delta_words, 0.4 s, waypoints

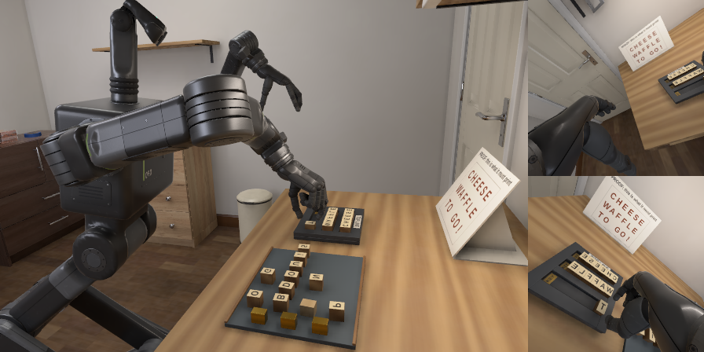R 92 342 827, 0 100 0, 95 0 -31, 17, tips 15 24 124, 15 70 126, 7 43 72, -10 40 62, -22 39 57. L 42 123 1175, 0 100 0, -99 0 14, 96, tips 15 12 123, 21 -106 124, 4 -106 125, -13 -107 122, -28 -104 102. Base. Camera 406, -1 28 96, 100 5 0

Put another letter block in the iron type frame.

R left 42 up 8 near 153 tipaway 0 open 1t500500500i500500500m499500502r500500503l500500502 L near 1 tipaway 0 B500500500
